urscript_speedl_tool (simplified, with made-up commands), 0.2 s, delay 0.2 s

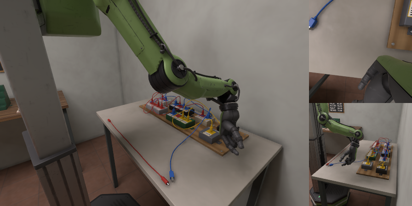R 275 326 407, 10 36 -93, -2 93 36, 13, tips 15 27 124, 15 67 126, 7 43 74, -10 40 66. Base. Camera 1258, -1 36 93, 100 2 0

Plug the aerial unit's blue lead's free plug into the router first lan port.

speedl(in_tool([0.047, 0.038, -0.045, -0.09, -0.40, -1.38]), a=5)
rq_move(221)
set_thumb([0.000, 0.000, 0.000])
set_index([0.000, 0.000, 0.000])
set_middle([0.000, 0.000, 0.000])
set_ring([0.000, 0.000, 0.000])
set_base([0.000, 0.000, 0.00])
